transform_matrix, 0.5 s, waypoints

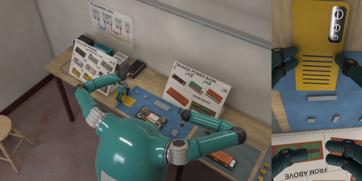R 459 -151 104, 62 11 -77, -1 99 14, 25, tips 0 -21 129, 12 20 131, -12 21 131. L 453 342 16, 0 1 -100, 99 -16 0, 60, tips 0 38 144, 12 -38 144, -12 -39 144. Base. Camera -651 -401 1609, 57 33 -75, 47 -88 -3
right matrix: -0.783 -0.007 0.623 0.459 0.082 0.990 0.115 -0.151 -0.617 0.141 -0.774 0.104; gripper: 0.025; thumb: 0.000 -0.021 0.129; index: 0.012 0.020 0.131; middle: -0.012 0.021 0.131
left matrix: 0.164 0.986 -0.002 0.453 0.986 -0.164 0.007 0.342 0.006 -0.003 -1.000 0.016; gripper: 0.060; thumb: 0.000 0.038 0.144; index: 0.012 -0.038 0.144; middle: -0.012 -0.039 0.144
base: 0.000 0.000 0.000

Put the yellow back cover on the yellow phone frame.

right matrix: -0.782 -0.007 0.623 0.459 0.082 0.990 0.115 -0.151 -0.617 0.141 -0.774 0.104; index: 0.012 0.021 0.131; middle: -0.012 0.020 0.131
left matrix: 0.164 0.986 0.022 0.450 0.986 -0.164 0.014 0.335 0.017 0.019 -1.000 0.043; gripper: 0.045; thumb: 0.000 0.027 0.141; index: 0.012 -0.030 0.143; middle: -0.012 -0.030 0.143
